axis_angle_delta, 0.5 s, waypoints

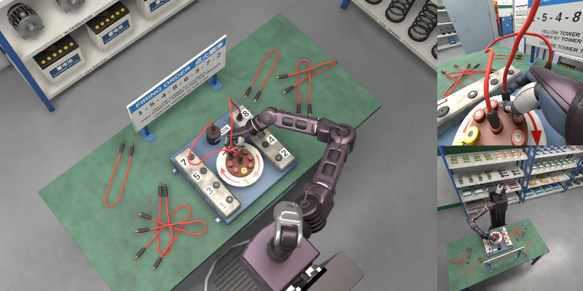R 435 -188 128, -34 60 -72, 87 50 0, 6, tips 12 26 105, 13 52 106, 6 38 53, -9 36 47, -18 35 42. Base. Camera 6 274 1744, 28 -26 -93, -66 -75 1

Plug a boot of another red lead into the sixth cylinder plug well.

position: 0.0 -0.1 0.2; gripper: 1.0; thumb: 0.1 -0.3 0.0; index: 0.0 0.4 0.0; middle: 0.0 -0.2 0.6; ring: 0.0 -0.2 0.7; little: 0.1 -0.2 0.6
